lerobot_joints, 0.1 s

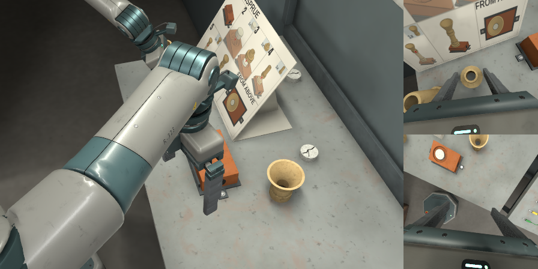R joints -5 118 17 116 120 -87 31, 428 -465 306, 0 0 -100, 0 -100 0, 128. L joints 88 23 -99 99 -118 61 -125, 702 -4 55, 43 -25 -87, -50 -87 0, 76. Torso joints 646. Camera 194 -828 942, 38 53 -76, 83 -56 2
{"right_j1.pos": -5.0, "right_j2.pos": 118.2, "right_j3.pos": 17.0, "right_j4.pos": 116.3, "right_j5.pos": 119.9, "right_j6.pos": -86.8, "right_j7.pos": 30.9, "right_grip.pos": 100, "left_j1.pos": 87.5, "left_j2.pos": 23.0, "left_j3.pos": -99.1, "left_j4.pos": 98.8, "left_j5.pos": -118.5, "left_j6.pos": 60.9, "left_j7.pos": -125.4, "left_grip.pos": 59, "t1.pos": 646.4}

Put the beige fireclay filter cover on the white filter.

{"right_j1.pos": -5.0, "right_j2.pos": 118.1, "right_j3.pos": 16.9, "right_j4.pos": 116.3, "right_j5.pos": 119.9, "right_j6.pos": -86.8, "right_j7.pos": 30.9, "right_grip.pos": 100, "left_j1.pos": 86.4, "left_j2.pos": 22.8, "left_j3.pos": -99.5, "left_j4.pos": 98.2, "left_j5.pos": -119.6, "left_j6.pos": 60.2, "left_j7.pos": -125.2, "left_grip.pos": 59, "t1.pos": 646.5}
